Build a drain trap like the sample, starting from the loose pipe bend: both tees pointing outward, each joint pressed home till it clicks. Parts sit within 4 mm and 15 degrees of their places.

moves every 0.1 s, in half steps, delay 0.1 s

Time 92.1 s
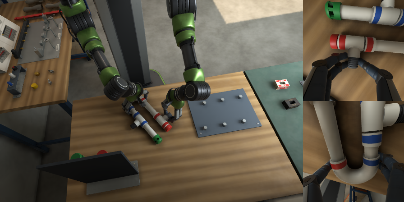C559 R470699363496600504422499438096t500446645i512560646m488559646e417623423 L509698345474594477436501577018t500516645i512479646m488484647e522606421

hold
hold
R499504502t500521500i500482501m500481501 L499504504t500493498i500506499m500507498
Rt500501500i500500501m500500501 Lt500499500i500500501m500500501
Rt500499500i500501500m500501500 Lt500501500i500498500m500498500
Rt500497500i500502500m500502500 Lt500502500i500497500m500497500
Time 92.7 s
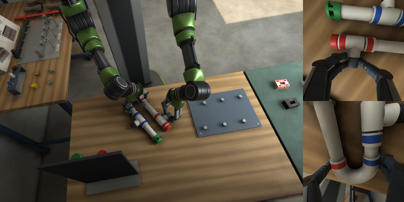C559 R470699363496600504422499438100t500444644i512561646m488560646e417623423 L509698345473594477436501577020t500518645i512478646m488484647e522605420

Rt500497500i500503500m500503500 Lt500503500i500496500m500495500
Rt500490500i500507500m500507500 Lt500509499i500492500m500488500
Rt500491501i500506501 Lt500513500i500491501m500483501
Rt500494501m500501501 Lt500510500i500495500m500481501
Ri500498501m500497501 Li500499500m500483501
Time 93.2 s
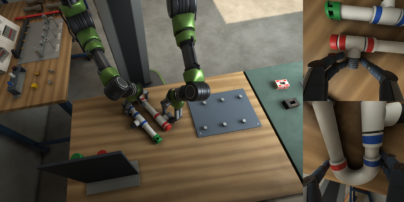C559 R470700363496600504422499438117t500434645i512569646m488568646e417623423 L509698345473594477436500577038t500528645i512470646m488476645e522605420

Rt500502501i500498501m500497501 Li500501500m500487501
Rt500508502i500494502m500494502 Lm500490501
Rt500515502i500490502m500490502 L501502504m500493501
Rt500518502i500486503m500487502 Lm500495501
Rm500490501 Lm500497501
